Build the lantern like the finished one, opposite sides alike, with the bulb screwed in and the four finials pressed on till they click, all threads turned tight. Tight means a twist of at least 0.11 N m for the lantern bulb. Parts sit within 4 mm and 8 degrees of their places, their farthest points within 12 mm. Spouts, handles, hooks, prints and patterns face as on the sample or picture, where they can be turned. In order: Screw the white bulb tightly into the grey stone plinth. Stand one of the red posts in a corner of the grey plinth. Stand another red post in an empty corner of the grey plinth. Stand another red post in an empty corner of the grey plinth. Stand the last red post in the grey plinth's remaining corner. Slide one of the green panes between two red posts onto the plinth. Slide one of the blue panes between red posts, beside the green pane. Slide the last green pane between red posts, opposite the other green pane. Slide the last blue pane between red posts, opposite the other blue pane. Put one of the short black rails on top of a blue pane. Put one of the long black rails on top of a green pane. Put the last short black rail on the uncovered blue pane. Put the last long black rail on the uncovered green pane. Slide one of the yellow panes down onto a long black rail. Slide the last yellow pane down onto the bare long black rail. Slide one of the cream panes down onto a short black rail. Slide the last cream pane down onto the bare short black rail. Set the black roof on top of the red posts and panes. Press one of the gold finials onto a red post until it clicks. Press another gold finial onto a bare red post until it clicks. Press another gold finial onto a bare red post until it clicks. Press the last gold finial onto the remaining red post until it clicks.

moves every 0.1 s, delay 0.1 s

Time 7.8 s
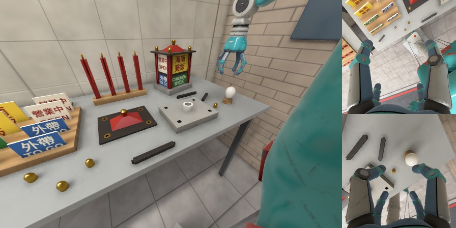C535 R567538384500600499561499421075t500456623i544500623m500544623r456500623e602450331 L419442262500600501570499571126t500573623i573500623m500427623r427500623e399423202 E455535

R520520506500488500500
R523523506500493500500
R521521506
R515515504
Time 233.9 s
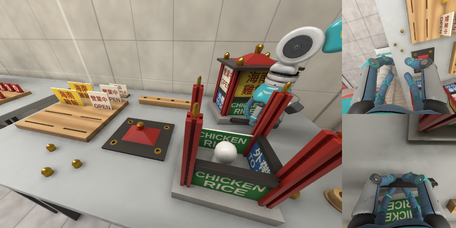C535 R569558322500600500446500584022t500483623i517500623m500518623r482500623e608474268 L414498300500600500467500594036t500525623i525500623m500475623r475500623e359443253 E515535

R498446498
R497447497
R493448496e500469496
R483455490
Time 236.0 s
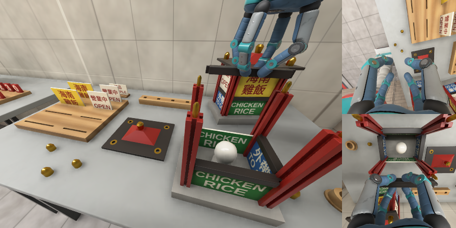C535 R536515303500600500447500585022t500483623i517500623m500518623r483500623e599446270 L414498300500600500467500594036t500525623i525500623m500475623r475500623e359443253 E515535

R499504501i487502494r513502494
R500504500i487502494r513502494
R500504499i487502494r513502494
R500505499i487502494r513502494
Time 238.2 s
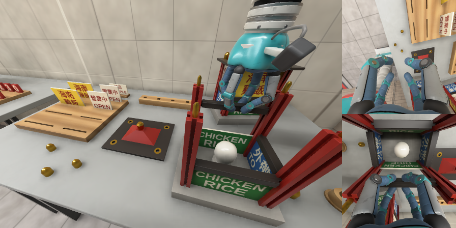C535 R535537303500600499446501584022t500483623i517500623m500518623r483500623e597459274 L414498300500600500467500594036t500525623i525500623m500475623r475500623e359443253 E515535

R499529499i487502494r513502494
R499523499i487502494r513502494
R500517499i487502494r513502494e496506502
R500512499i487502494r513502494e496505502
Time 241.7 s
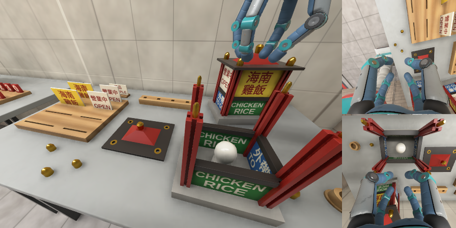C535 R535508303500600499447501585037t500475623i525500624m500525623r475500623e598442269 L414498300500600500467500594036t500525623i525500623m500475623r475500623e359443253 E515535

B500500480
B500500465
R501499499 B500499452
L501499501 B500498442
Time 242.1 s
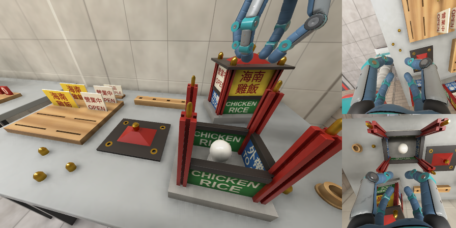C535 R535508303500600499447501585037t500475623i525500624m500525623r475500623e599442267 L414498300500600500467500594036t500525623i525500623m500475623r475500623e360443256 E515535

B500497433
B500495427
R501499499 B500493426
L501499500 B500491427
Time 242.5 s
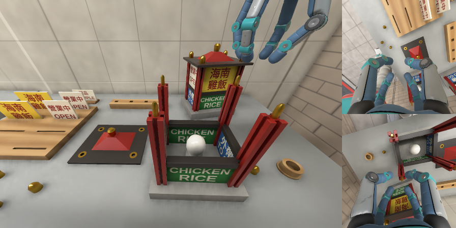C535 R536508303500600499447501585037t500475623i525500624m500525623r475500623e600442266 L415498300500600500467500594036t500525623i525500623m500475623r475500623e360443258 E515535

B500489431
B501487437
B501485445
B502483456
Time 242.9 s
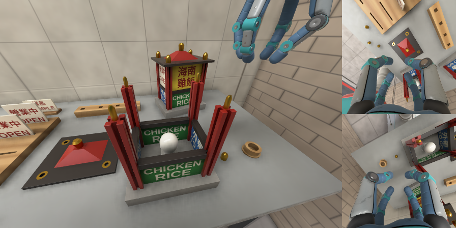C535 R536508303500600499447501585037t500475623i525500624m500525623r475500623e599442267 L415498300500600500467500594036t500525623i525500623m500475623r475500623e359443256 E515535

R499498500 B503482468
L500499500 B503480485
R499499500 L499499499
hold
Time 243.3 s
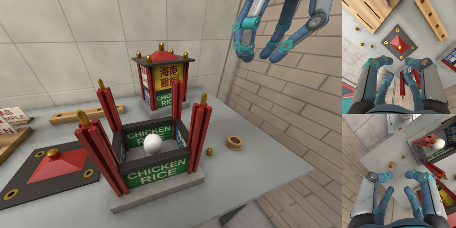C535 R536508303500600499447501585037t500475623i525500624m500525623r475500623e598442268 L415498300500600500467500594036t500525623i525500623m500475623r475500623e359443253 E515535

hold
L500499500
hold
hold
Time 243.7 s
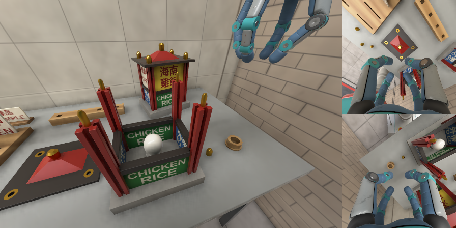C535 R536508303500600499447501585037t500475623i525500624m500525623r475500623e598442269 L415498300500600500467500594036t500525623i525500623m500475623r475500623e359443253 E515535

hold
hold
R501498499 L499499500t500499500m500501500r501500500 B500500500
R504494496 L492501498t500496500i496500500m500504500r504500500
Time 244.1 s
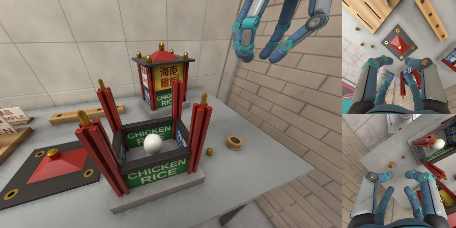C535 R536508303500600499447501585037t500475623i525500624m500525623r475500623e598442269 L415498300500600500467500594036t500525623i525500623m500475623r475500623e359443253 E515535

R509490492500501500500 L484503496
R514491488500504500500 L474506496500503500500t500499500i499500500m500502500r501500500
R518494486500509500500 L466509497500506500500t500495498i494500498m500507498r507500498
R517496487500514500500 L460511496501511500500t500499500i498500500m500501500r501500500
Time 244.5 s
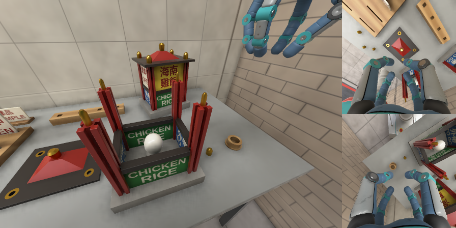C535 R540505299500600499451501587037t500475623i525500624m500525623r475500623e604440264 L406500299500600500470500595030t500522623i523500623m500478623r478500623e358442243 E515535

R514496489500518500500 L456512495501515500500t500497499i496500499m500504499r504500499
R513497490500519500500 L453514495500515499500t500501501i501500501m500498501r499500501e501500470
R514497490500519500500 L450515496500513500500i501500501
R516497488500519500500 L449515496501512500500
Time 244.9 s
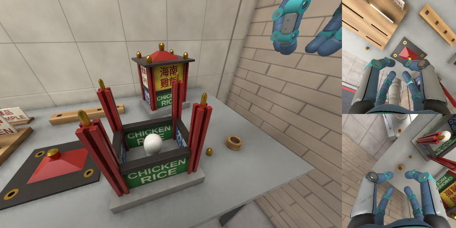C535 R547504295500600499475501597037t500475623i525500624m500525623r475500623e610438259 L386507297501600500489500599025t500520623i520500622m500481623r481500623e358442230 E515535

R517497487500519500500 L449515495501512500500t500501500r499500500
R519497486500519500500e514493482 L450515495501512500500
R520497485500519499500 L449516495500512501500
R520496484500519500500 L448516495500513501500e499505497
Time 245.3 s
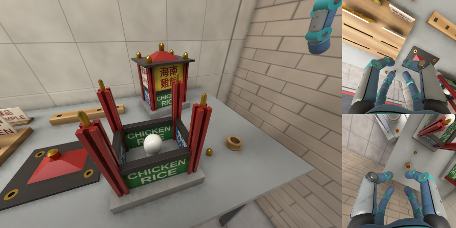C535 R555503289500600500504500600037t500475623i525500624m500525623r475500623e617436252 L364514294501600500506500600028t500521623i521500623m500480623r480500623e359441225 E515535

R521496484500519500500 L449515495501513500500e498506500
R521496484500519500500 L449515496501512500500e497506504
R521496484499519500500 L449515495501512501500e496506509
R521497484499519500500 L452515496501514501500e496506511
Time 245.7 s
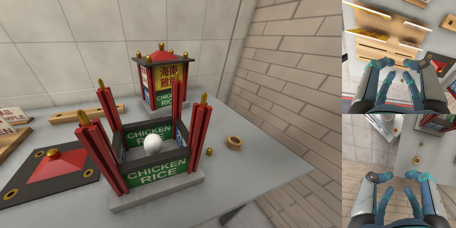C535 R564502282500600500532500595037t500475623i525500624m500525623r475500623e624434242 L341521292500600500524500597028t500521623i521500623m500480623r479500623e358444226 E515535

R521497484500519499500 L455514496500516500500e495508514
R521497485500519499500 L458513496500513500500
R521496485500519500500 L462511496501508501500
R521497484500519500500 L470509497501504501500
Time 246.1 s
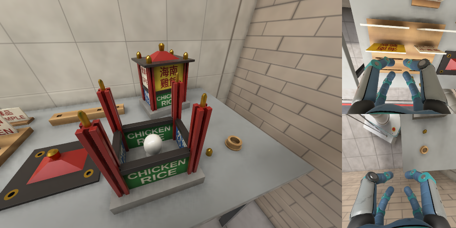C535 R573501276500600500558500582037t500475623i525500624m500525623r475500623e630434231 L322528290501600500542500591028t500521623i521500623m500480623r479500623e356447233 E515535

R521497484500519500500 L479506498
R521496484500519500500 L489503499
R521496484500519500500
R521497484500519500500
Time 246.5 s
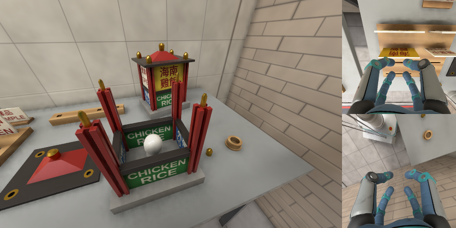C535 R582500269500600500579500562037t500475623i525500624m500525623r475500623e635436218 L315530289500600500544500590028t500521623i521500623m500480623r479500623e356448236 E515535

R521497485500519500500
R521496485499519500500
R520497485499519500500
R517497487500518500500
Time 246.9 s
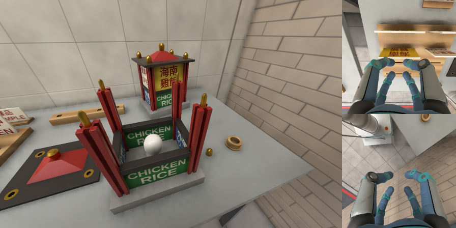C535 R591499262499600500593501537037t500475623i525500624m500525623r475500623e637439205 L315530289500600500544500590028t500521623i521500623m500480623r479500623e356448236 E515535

R515497489500518499500
R512497491500519499500
R511498492500519500500
R510498492500519500500
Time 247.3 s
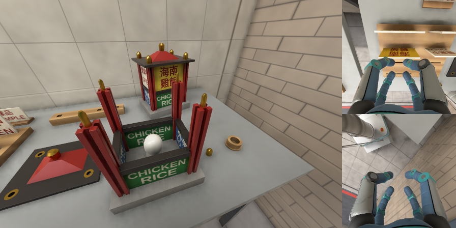C535 R597498258500600500600500509037t500475623i525500624m500525623r475500623e638441197 L315530289500600500544500590028t500521623i521500623m500480623r479500623e356448236 E515535

R510498492500519500500
R515498489500515500500
R520497485500510500500
R520497484
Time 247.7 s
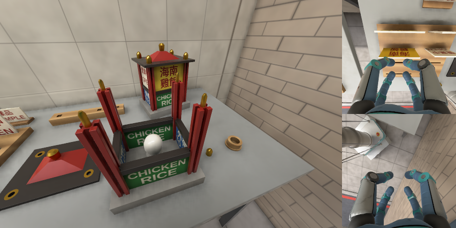C535 R603498254500600500599500485037t500475623i525500624m500525623r475500623e638443188 L315530289500600500544500590028t500521623i521500623m500480623r479500623e356448236 E515535

R517498487
R510499493
hold
hold
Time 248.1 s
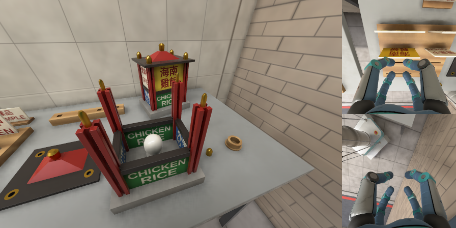C535 R609498249500600500598500482037t500475623i525500624m500525623r475500623e637445182 L315530289500600500544500590028t500521623i521500623m500480623r479500623e356448236 E515535

hold
L501507499
L501517497
L502528496
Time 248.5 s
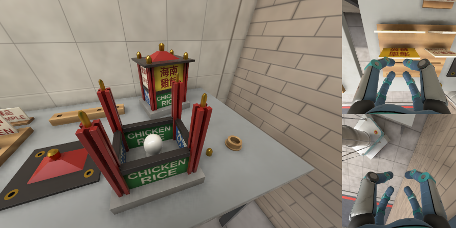C535 R609498249500600500598500483037t500475623i525500624m500525623r475500623e637445183 L315533289500600500544500590028t500521623i521500623m500480623r479500623e355449238 E515535

L502535495499500500500
L502534495e501502525
L501530495e502501526
L500524496e502503523
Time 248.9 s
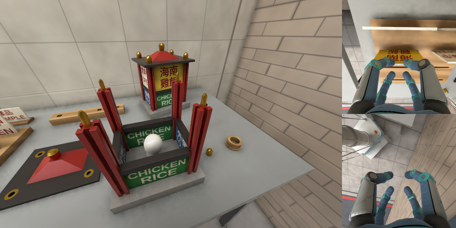C535 R609497249500600500598500483037t500475623i525500624m500525623r475500623e637445183 L316547287500600499545501589028t500521623i521500623m500480623r479500623e356449247 E515535

L499517498e502503519
L500510499
hold
hold
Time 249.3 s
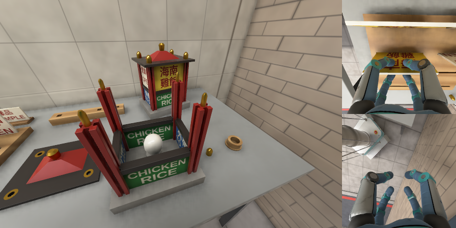C535 R609497249500600500598500483037t500475623i525500624m500525623r475500623e637445182 L316554287500600500545500589028t500521623i521500623m500480623r479500623e356451252 E515535

Lt500496500i496500500m500504500r504500500
Lt500495500i495500500m500505500
Lt500495500i495500500m500505500r505500500
Lt500495500i494500500m500506500r505500500
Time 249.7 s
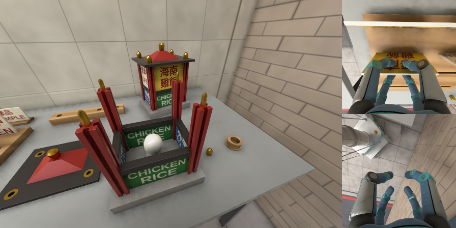C535 R609497249500600500598500483037t500475623i525500624m500525623r475500623e637445183 L316553287500600500545500589021t500517623i518500623m500483623r482500623e356451252 E515535

Lt500495500i494500500m500506500r505500500
Lt500495500i494500500m500506500r505500500
Lt500495500i494500500m500506500r505500500
Lt500500499i499500500m500506500r505500500
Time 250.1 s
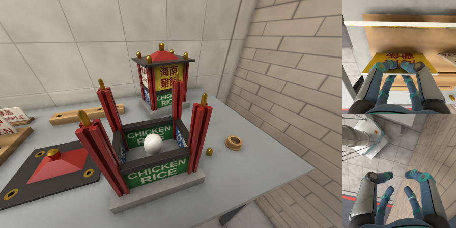C535 R609497249500600500598500483037t500475623i525500624m500525623r475500623e637445183 L316553287500600500545500589010t500512623i512500624m500488624r487500623e356451252 E515535

Lt500501500i500500499m500501499
Lt500495498i493500496m500507496r505500497
Lt500491496i487500493m500511493r509500494
Lm500510494r508500495
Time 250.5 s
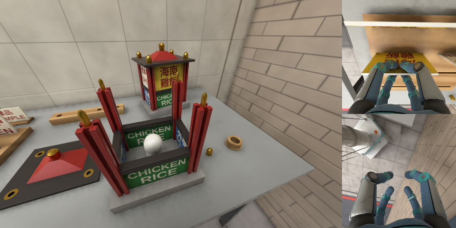C535 R609497249500600500598500483037t500475623i525500624m500525623r475500623e637445183 L316553287500600500545500589008t500511623i512500624m500490624r490500623e356451252 E515535

Li489500495
hold
hold
hold
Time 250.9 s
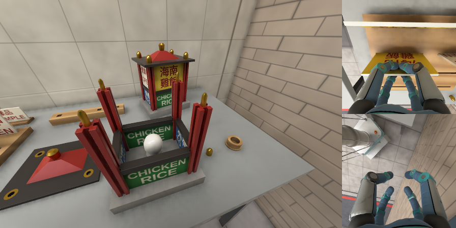C535 R609497249500600500598500483037t500475623i525500624m500525623r475500623e637445183 L316553287500600500545500589006t500510623i510500623m500491623r490500623e356451252 E515535

hold
L501499500
hold
hold
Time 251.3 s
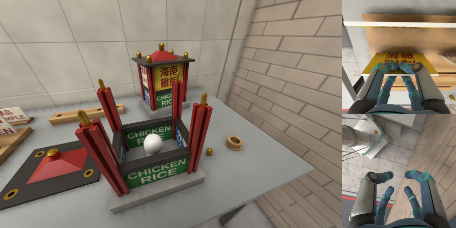C535 R609497249500600500598500483037t500475623i525500624m500525623r475500623e637445183 L316554287500600500545500589006t500510623i510500623m500491623r490500623e356451252 E515535

hold
L500490499
L502482499
L514473499e501485477
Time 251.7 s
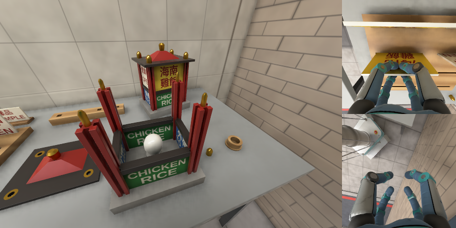C535 R609497249500600500598500483037t500475623i525500624m500525623r475500623e637445182 L316552287500600500545501589006t500510623i510500623m500491623r490500623e356450251 E515535

L526467500e504479471
L535464499i488501494m501511495r509501495
L542465499t500492496i487501493m501512494r510501494
L544467499t500491495i486501492m501513493r512501493
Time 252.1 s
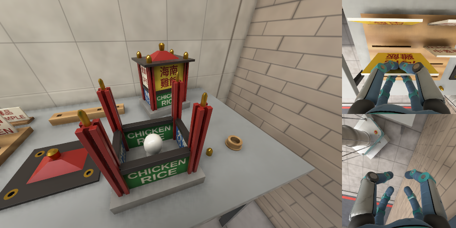C535 R609497249500600500598500483037t500475623i525500624m500525623r475500623e637445183 L328538286499600500545501590006t500510623i510500623m500491623r490500623e359440235 E515535

L544468499500501499500i486501492m501513492
L545469499i486501492m501513493r511501494
L545469499i486501492m501513493r511501494
L544469498e509490481
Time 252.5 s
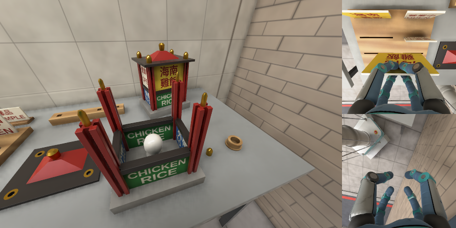C535 R609497249500600500598500483037t500475623i525500624m500525623r475500623e637445183 L347525286500600500545500589005t500510623i510500623m500491623r491500622e364432226 E515535

L544469498e507494482
L544469499e506498484
L544469499e505498488
L544468498499500500500e504497492
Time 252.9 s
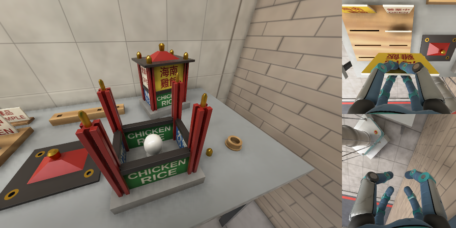C535 R609498249500600500598500483037t500475623i525500624m500525623r475500623e637445183 L366512286500600500545500589005t500510623i510500623m500491623r491500622e367430219 E515535

L544469498i486501493m501513493r511501494e503497496
L544471498i486501493m501513493r511501494
L545472499499501499500i486501492m501513493r511501494e494506505
L547474499i486501492m501513492r511501494e489511514
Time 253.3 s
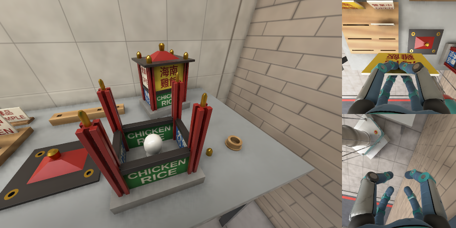C535 R609498249500600500598500483037t500475623i525500624m500525623r475500623e637445183 L386499286499600500545500589005t500510623i510500623m500491623r491500622e367430218 E515535

L548477499i486501492m501513492r511501494e489509522
L549480498500500500500i486501492m501513492r511501494e491505531
L550483498i486501492m502513493r511501494e491505542
L549486499i486501492m502513493r511501494e491510555
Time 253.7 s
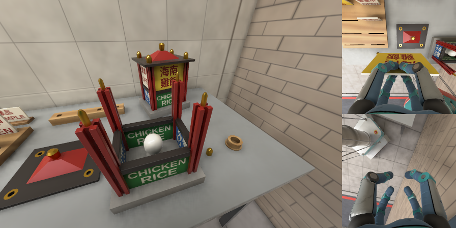C535 R609497249500600500598500483037t500475623i525500624m500525623r475500623e637445183 L407489286500600500546500589005t500510623i510500623m500491623r491500622e362433232 E515535

L548490499500500500500i486501492m502513493r511501494
L545493499i486501492m502513493r511501494
L543495499i486501492m502513493r511501494
L543497500i486501492m502513493r511501494e525532589
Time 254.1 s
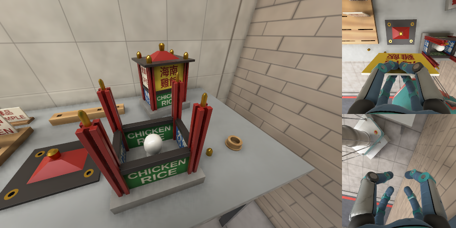C535 R609498249500600500598500483037t500475623i525500624m500525623r475500623e637445182 L428486285500600500546500589005t500510623i510500623m500491623r491500622e362445266 E515535

L548498500i486501492m502513493r511501494e542520583
L553498499500500500500i486501492m502513493r511501494e555510575
L554498498i486501492m502513493r511501494e563505563
L554499498i486501492m502513493r511501494e564501550
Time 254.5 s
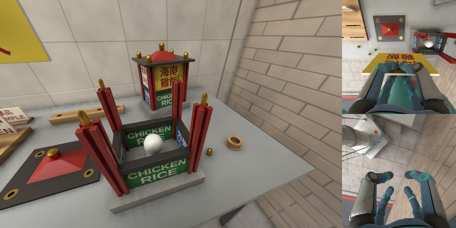C535 R609498249500600500598500483037t500475623i525500624m500525623r475500623e637445182 L449485285500600500546500589005t500510623i510500623m500491623r491500622e384450298 E515535

L553499498i486501492m502513493r511501494e564497537
L553499498i486501492m502513493r511501494
L554500498500501499500i486501492m502513493r510502494
L552503498i486502492m502513493r510502494
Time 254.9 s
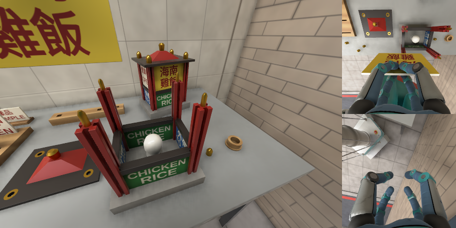C535 R609498249500600500598500483037t500475623i525500624m500525623r475500623e637445182 L473486285500600499546501589005t500510623i510500623m500491623r491500622e411449312 E515535

L548507498i486502492m502513493r510502494
L539511498i486502492m502513493r510502494
L524514498i486502492m502513493r510502495
L510512499i486502492m502513493r510502495
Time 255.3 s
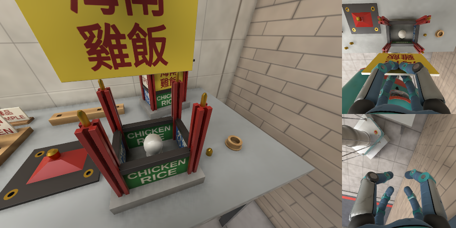C535 R609498249500600500598500483037t500475623i525500624m500525623r475500623e636445182 L492490284500600499547500588005t500510623i510500623m500491623r491500622e428451315 E515535

L502506500i486502492m502513493r510502495
Li486502491m502513492r510502494
Li486502491m502513492r510502494
Li486502492m502513493r510502494
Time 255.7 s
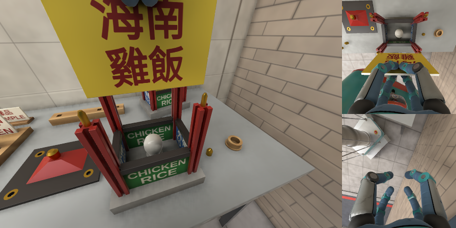C535 R609498249500600500598500483037t500475623i525500624m500525623r475500623e637445182 L493493285500600500547500589005t500510623i510500623m500491623r491500622e429452315 E515535

Li486502492m502512493r510502495
Li486502492m502512493r510502495
Li486502492m502513493r510502495
L499498499i486502492m502513493r510502494
Li486502492m502512493r510502494
